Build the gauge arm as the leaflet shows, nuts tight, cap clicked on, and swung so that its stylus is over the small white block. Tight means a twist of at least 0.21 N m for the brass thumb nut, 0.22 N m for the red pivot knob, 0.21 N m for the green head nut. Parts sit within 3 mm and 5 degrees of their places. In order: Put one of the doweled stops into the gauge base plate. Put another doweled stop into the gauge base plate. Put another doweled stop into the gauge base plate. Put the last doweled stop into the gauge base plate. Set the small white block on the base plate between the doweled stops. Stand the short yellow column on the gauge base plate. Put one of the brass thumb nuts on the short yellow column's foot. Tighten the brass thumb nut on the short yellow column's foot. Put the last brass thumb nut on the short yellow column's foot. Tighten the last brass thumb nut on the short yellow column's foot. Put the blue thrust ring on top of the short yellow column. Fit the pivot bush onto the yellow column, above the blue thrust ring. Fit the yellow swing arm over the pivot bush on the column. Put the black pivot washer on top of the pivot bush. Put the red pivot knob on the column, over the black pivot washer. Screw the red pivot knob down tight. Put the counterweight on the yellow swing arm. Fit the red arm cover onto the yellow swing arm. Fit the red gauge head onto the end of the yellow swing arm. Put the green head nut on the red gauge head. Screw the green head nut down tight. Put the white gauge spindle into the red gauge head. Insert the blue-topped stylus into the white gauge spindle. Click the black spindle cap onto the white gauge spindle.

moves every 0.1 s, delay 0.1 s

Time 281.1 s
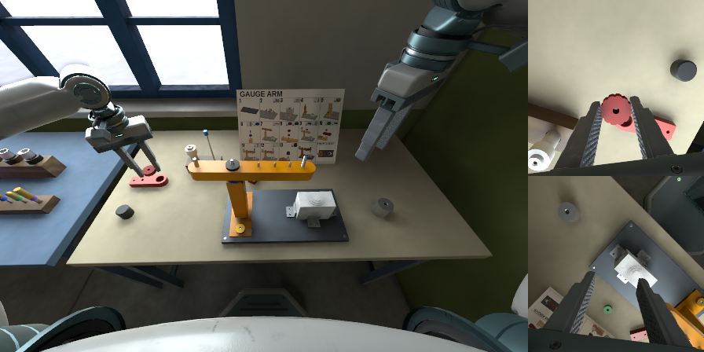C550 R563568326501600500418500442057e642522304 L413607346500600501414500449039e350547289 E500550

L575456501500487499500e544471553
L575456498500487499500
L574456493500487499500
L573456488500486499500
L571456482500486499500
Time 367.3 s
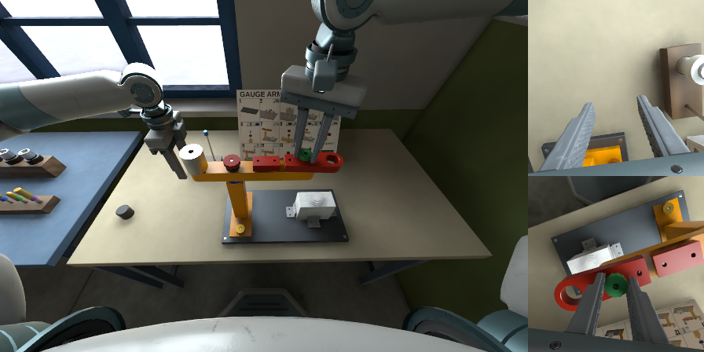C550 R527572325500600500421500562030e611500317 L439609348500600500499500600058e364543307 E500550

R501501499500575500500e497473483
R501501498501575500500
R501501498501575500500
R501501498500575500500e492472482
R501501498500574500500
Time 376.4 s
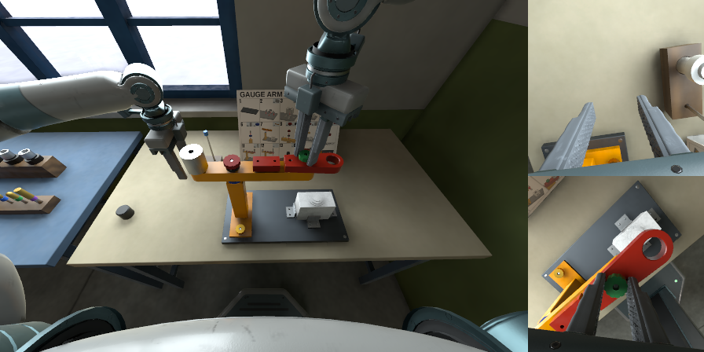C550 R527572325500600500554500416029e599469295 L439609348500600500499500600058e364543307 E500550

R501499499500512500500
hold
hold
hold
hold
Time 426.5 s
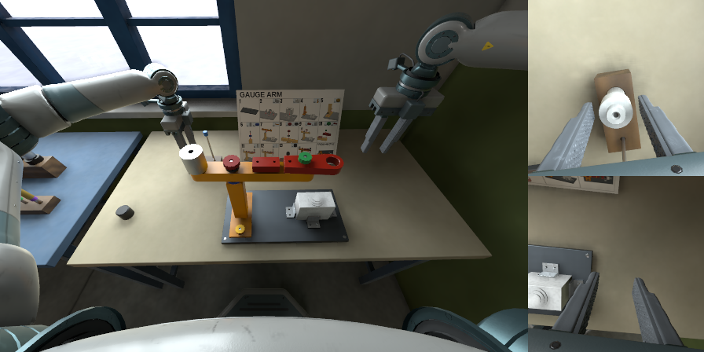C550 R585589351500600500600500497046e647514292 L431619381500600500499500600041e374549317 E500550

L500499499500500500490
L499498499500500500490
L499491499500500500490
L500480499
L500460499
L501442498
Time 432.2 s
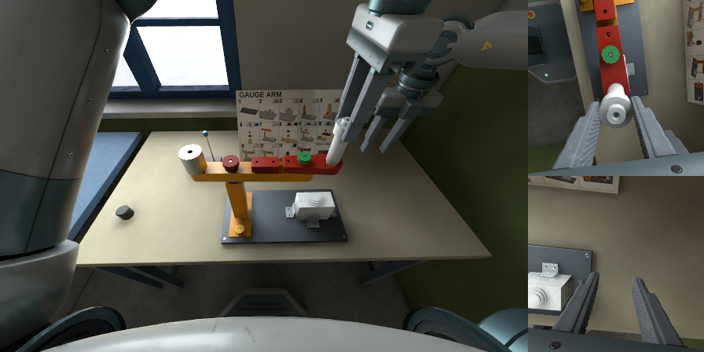C550 R585590351500600500600500497046e646514292 L543554324500600500499500600041e458495326 E500550

L499541498
L499540498
L499536498
L499527498
L499518499
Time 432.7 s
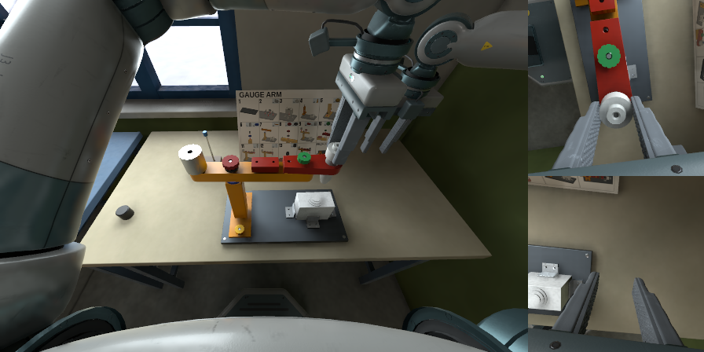C550 R585590351500600500600500497046e646514292 L543571324500600500499500600041e458504330 E500550

L499509499
hold
hold
L498501499500500500517
hold
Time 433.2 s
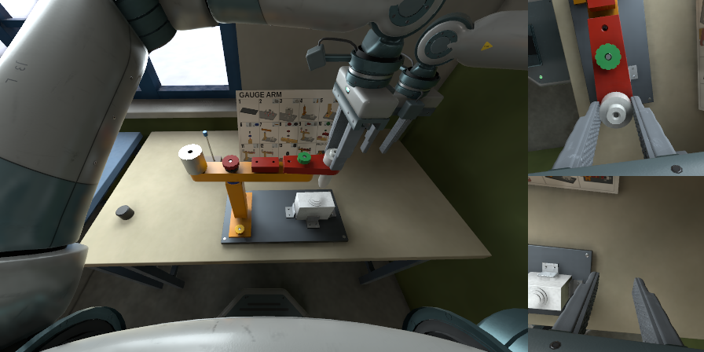C550 R585590351500600500600500497046e646514292 L543573324500600500499500600052e458505331 E500550

hold
L499499499
L499498498
L499492498
L498483499
L494467502e495485493
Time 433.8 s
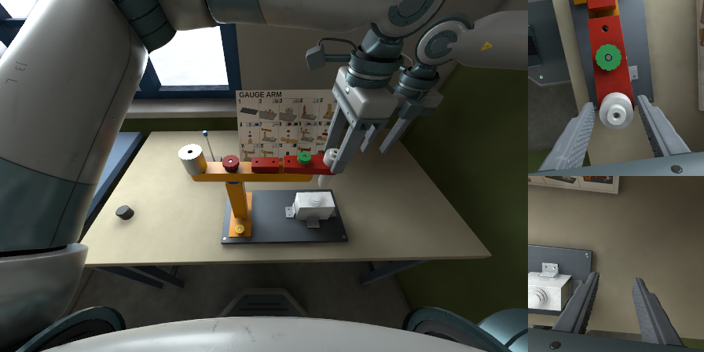C550 R585590351500600500600500497046e646514292 L543572324500600500499500600058e458504331 E500550

L487457506e488481492
L469466517e471487497
L451484528e453500504
L436502537
L430511542
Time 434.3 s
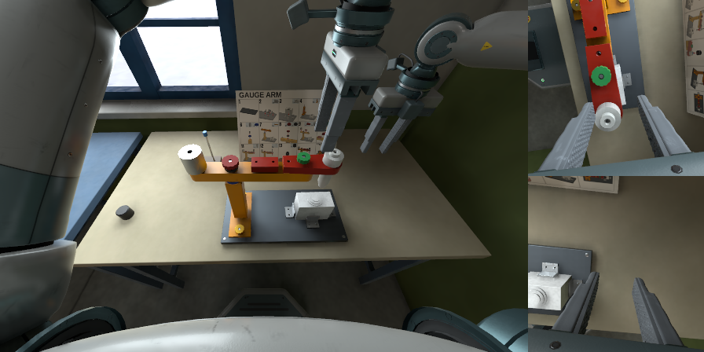C550 R584590351500600500600500497046e646514293 L530562332500600500499500600058e445501331 E500550

L428515542
L429515541e436522503
L429515541e439522500
L428515541e441520496
L428515542
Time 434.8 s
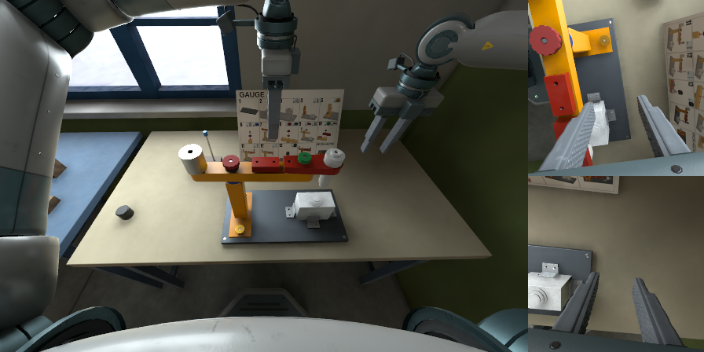C550 R585589351500600500600500497046e646514292 L503568349500600500499500600058e419509331 E500550

L428516542
L428515542
L428515541
L428515541e458519488
L429515541
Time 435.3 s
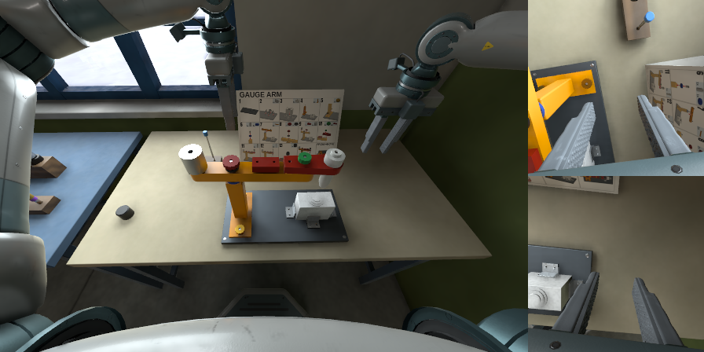C550 R585590351500600500600500497046e646514292 L477574364501600500499500600058e403517329 E500550

L432514539
L438513536
L451511528
L466507519
L481503510
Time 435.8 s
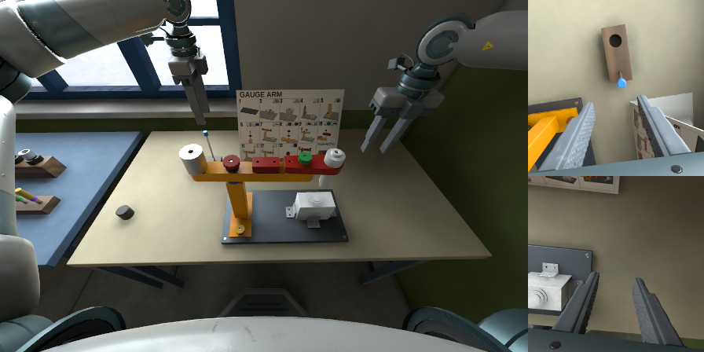C550 R585589351500600500600500497046e647514292 L452580380501600499499501600058e389525324 E500550

hold
hold
hold
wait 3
L501499499
hold
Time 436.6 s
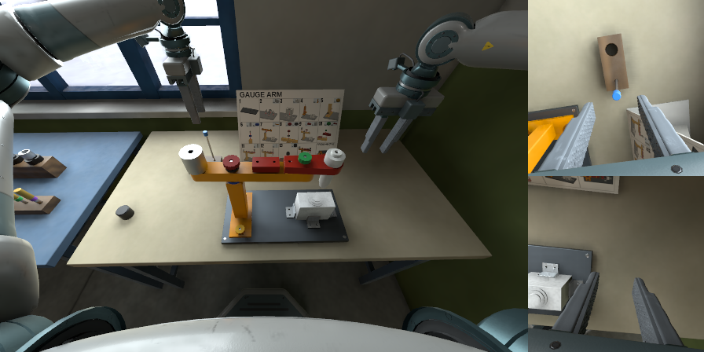C550 R585589351500600500600500497046e647514292 L450580381500600500499500600058e388525323 E500550

hold
hold
hold
L500508499500500500483
L500518499
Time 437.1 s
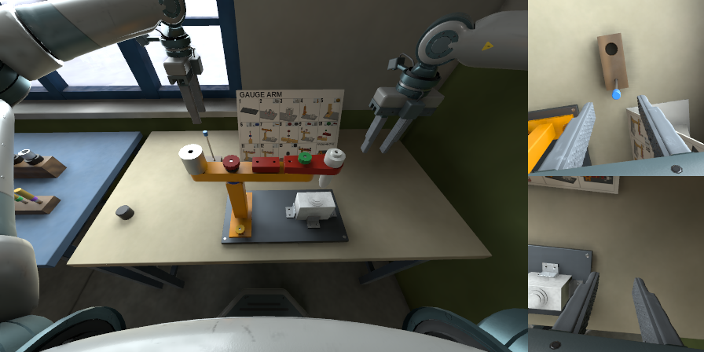C550 R585589351500600500600500497046e647514292 L450580381500600500499500600056e388525324 E500550

L500533499e498515503
L500541500e497519503
L499541499e497520503
L499534499e498519503
L500521499e499513502
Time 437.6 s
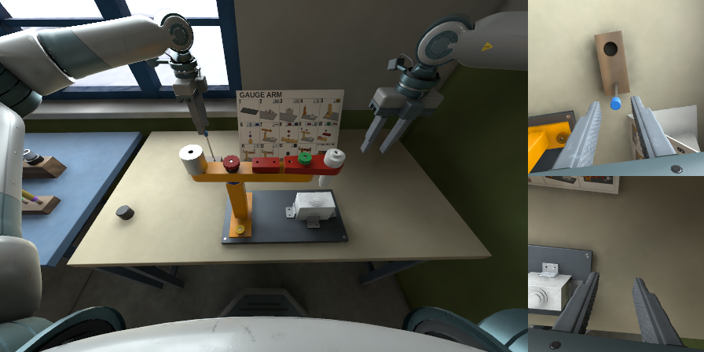C550 R585590351500600500600500497046e647514292 L450595381500600500499500600041e387532324 E500550

Le501507502
L500503499
hold
hold
hold
L500499499500500500460
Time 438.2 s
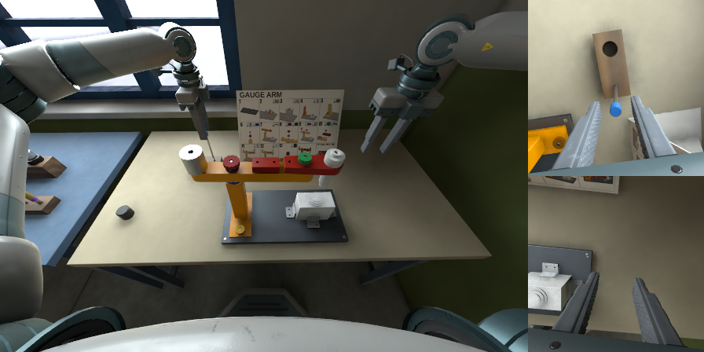C550 R585590351500600500600500497046e647514292 L450598381500600500499500600041e386534325 E500550

hold
hold
hold
L499495499
L499489499
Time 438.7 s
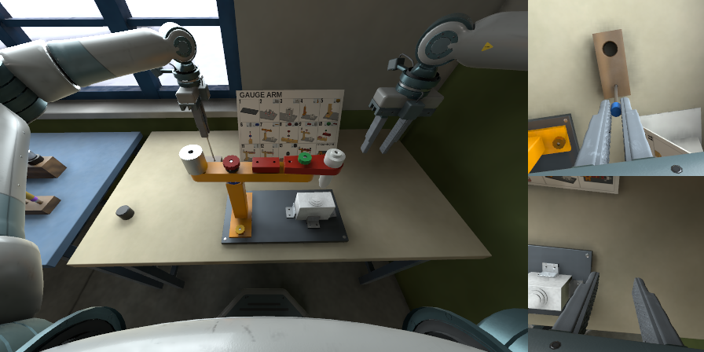C550 R585590351500600500600500497046e647514292 L450598381500600500499500600014e386534325 E500550

L499474499
L500457498
L507443494e511470499
L520438486
L535439477
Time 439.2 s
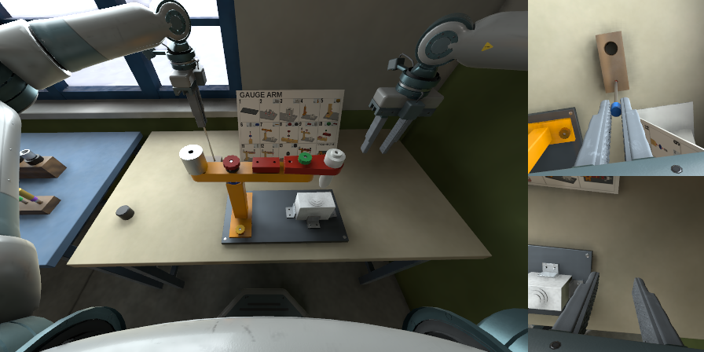C550 R585590351500600500600500497046e647514292 L452582380500600500499500600014e389525324 E500550

L548445469
L556451464
L559455461500500500500e536468506
L559456461e539467505
L559456461e542466503
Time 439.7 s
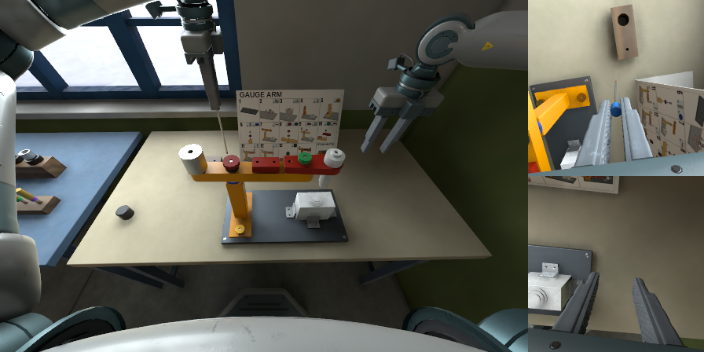C550 R585590351500600500600500497046e646514292 L471564369499600501499499600014e398515326 E500550

L559456461e545467502
L560456461e548467500
L560456461e551467498
L560456460500500500500e553467496
L559456460e555468493
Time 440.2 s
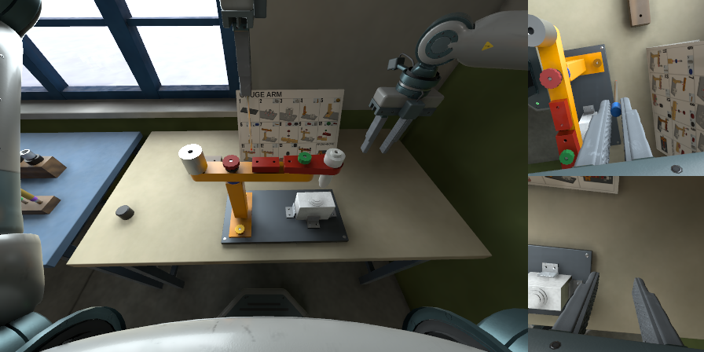C550 R585590351500600500600500497046e646514292 L497545352499600501499499600014e420498325 E500550

L559456460e556469490
L559456461e558470487
L560456461e560471484
L559456461e562469478
L559456461e562464468
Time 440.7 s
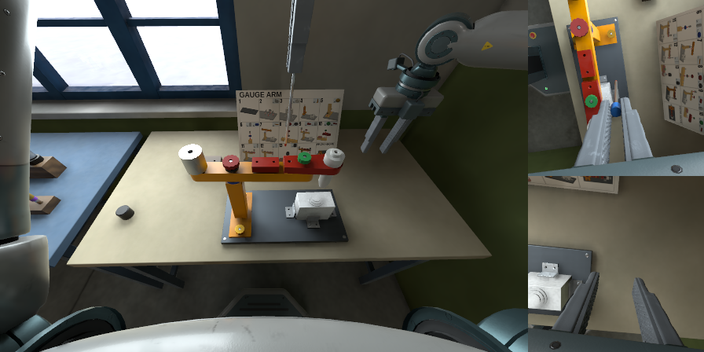C550 R585590351500600500600500497046e646514292 L522527337499600500499500600014e443485320 E500550

L557459462e561468465
L554465464501500500500e559475467
L543478470
L527496481
L512506491
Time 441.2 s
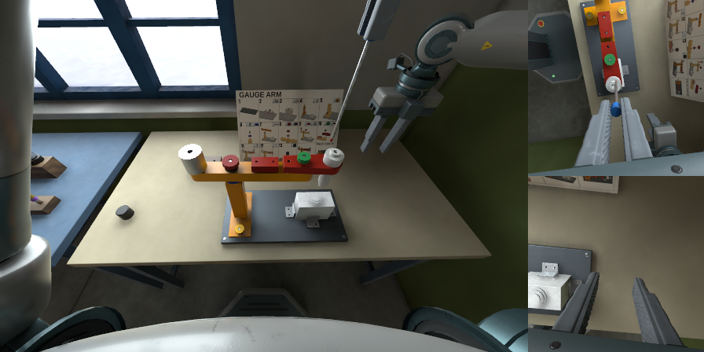C550 R585590351500600500600500497046e646514293 L540515326498600501499499600014e461475309 E500550

L503508497
hold
hold
hold
hold
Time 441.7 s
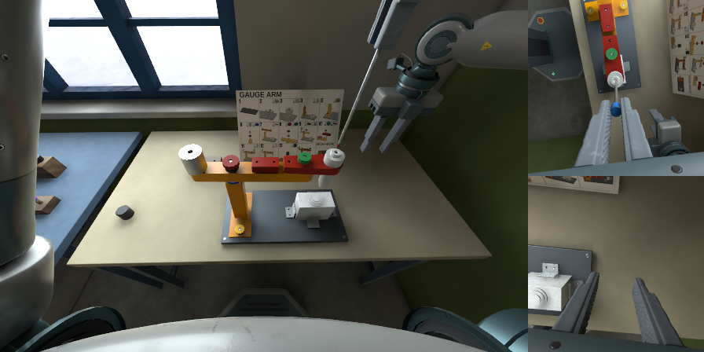C550 R585590351500600500600500497046e646514292 L543518324499600501499499600014e464476309 E500550

hold
L497499499
hold
L497499499
hold
